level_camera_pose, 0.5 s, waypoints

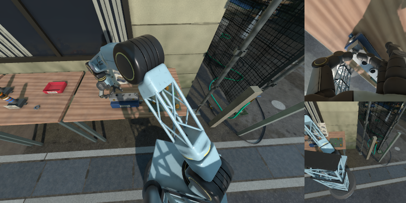R -353 669 538, 0 100 -1, 64 1 77, 9, tips 0 -19 158, 30 95 177, 0 14 160, -30 95 176. Base. Camera 1626, 0 82 57, 100 0 0
R412667385500600499564501577009t500500500i500500500m500500500r500500500 B500500500

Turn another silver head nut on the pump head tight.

R412667385500600499569501572020t500494500i500511494m500507500r500511494
